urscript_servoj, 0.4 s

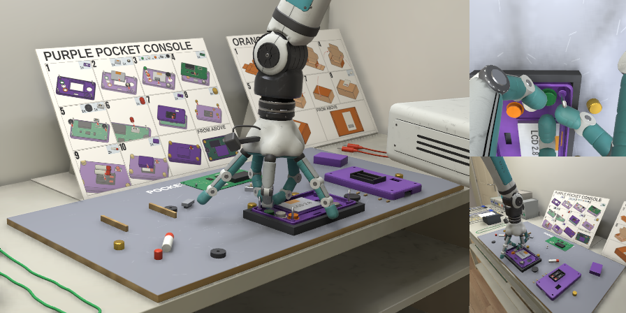R joints -35 31 124 7 24 65, 404 253 37, -1 5 -100, 80 -60 -4, 15, tips 0 -15 132, 108 -35 134, 9 12 133, -10 13 133, -105 -34 136. Torso joints 709. Base. Camera -617 859 424, 86 -45 -25, -46 -89 2
servoj([-0.6025, 0.5374, 2.1680, 0.1186, 0.4188, 1.1402])
rq_move(231)
set_thumb([0.000, -0.015, 0.132])
set_index([0.108, -0.035, 0.134])
set_middle([0.009, 0.012, 0.133])
set_ring([-0.010, 0.013, 0.133])
set_little([-0.105, -0.034, 0.136])
set_torso([0.709])
set_base([0.000, 0.000, 0.0000])

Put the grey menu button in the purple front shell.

servoj([-0.6011, 0.5228, 2.1697, 0.1149, 0.4322, 1.1428])
rq_move(230)
set_thumb([0.000, -0.016, 0.132])
set_index([0.112, -0.036, 0.129])
set_middle([0.009, 0.013, 0.133])
set_little([-0.112, -0.036, 0.130])
set_base([0.000, 0.000, -0.0001])
